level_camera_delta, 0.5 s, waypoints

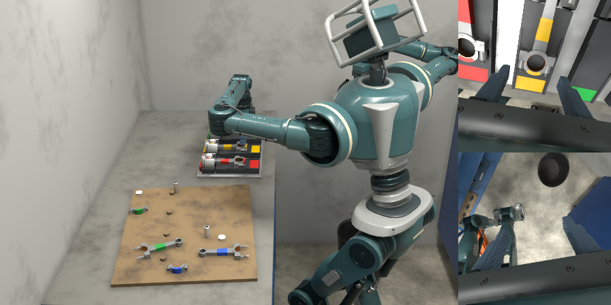R 475 842 1974, 0 100 1, 71 -1 70, 80. L 15 942 1827, 1 100 0, 9 0 100, 71. Base. Camera 1025, -2 48 88, 100 4 0

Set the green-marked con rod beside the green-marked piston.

L500470499500500500500 B500500500
